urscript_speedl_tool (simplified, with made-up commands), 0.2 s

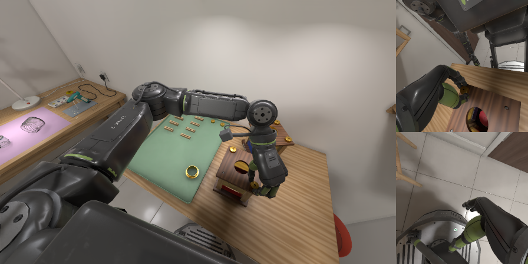R 267 980 -258, -37 77 52, 51 64 -57, 96, tips 15 -12 123, 21 106 124, 4 106 125, -13 107 122, -28 104 102. L 174 408 152, -1 100 0, -33 0 94, 18, tips 16 -31 124, 24 -63 125, 6 -64 125, -10 -43 56, -22 -42 51. Base. Head 19 48. Camera 1425, 0 74 67, 100 0 0

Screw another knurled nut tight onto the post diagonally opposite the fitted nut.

right: speedl(in_tool([0.000, 0.000, 0.000, 0.00, 0.00, 0.00]), a=5)
right: rq_move(0)
right: set_thumb([0.000, 0.000, 0.000])
right: set_index([0.000, 0.000, 0.000])
right: set_middle([0.000, 0.000, 0.000])
right: set_ring([0.000, 0.000, 0.000])
right: set_little([0.000, 0.000, 0.000])
left: speedl(in_tool([-0.001, -0.003, 0.000, 0.00, 0.03, 1.80]), a=5)
left: rq_move(249)
left: set_thumb([0.005, -0.009, -0.004])
left: set_index([0.001, 0.008, -0.005])
left: set_middle([0.000, 0.005, 0.000])
left: set_ring([0.000, 0.000, 0.000])
left: set_little([0.000, 0.000, 0.000])
set_base([0.000, 0.000, 0.00])
set_head([0.00, 0.00])
